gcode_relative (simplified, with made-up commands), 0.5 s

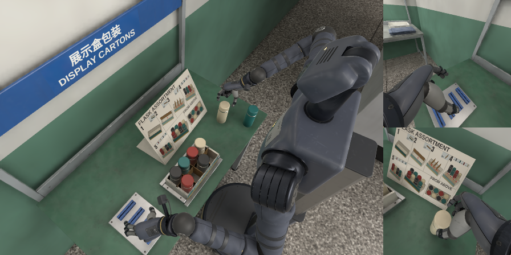R 382 -294 990, -2 31 -95, 100 5 0, 45, tips 15 5 125, 15 88 126, 6 43 74, -10 40 66, -21 39 60. L 416 420 1052, 58 -28 -77, -43 -90 0, 86, tips 15 3 124, 24 -97 126, 7 -97 125, -10 -40 66, -22 -39 60. Base. Camera 178 531 2024, 23 -48 -85, -87 -49 4

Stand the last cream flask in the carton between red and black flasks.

T1 G91 G1 X0.3 Y-0.4 Z-18.4 A0.0 B0.0 C0.0 S38.4
T1 M100 (thumb) 0.0 7.0 0.0
T1 M100 (index) 0.0 -6.9 0.0
